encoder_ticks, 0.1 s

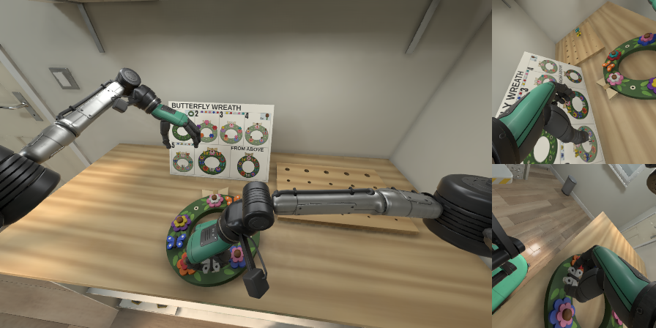R joints 83 28 -92 122 77 -53 -8, 291 96 61, 4 0 -100, -18 98 -1, 19, tips 15 23 124, 15 69 125, 6 45 62, -10 43 56, -22 42 51. L joints 88 37 -60 50 103 -90 -69, 620 251 177, 0 0 -100, -14 99 0, 78, tips 15 0 124, 21 -93 125, 4 -93 125, -12 -93 122, -27 -91 108. Torso joints 239. Base. Head 3 32. Camera 148 5 482, 78 4 -63, 5 -100 -1
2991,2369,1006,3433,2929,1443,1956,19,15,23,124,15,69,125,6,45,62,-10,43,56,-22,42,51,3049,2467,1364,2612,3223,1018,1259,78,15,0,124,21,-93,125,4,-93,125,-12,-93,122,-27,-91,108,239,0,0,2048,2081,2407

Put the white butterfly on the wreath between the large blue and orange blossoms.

2980,2368,998,3426,2918,1451,1951,4,17,38,120,17,54,121,6,45,63,-10,43,56,-21,41,51,3050,2466,1364,2611,3223,1018,1259,78,15,0,124,21,-93,125,4,-93,125,-12,-93,122,-27,-95,107,239,0,0,2048,2081,2406
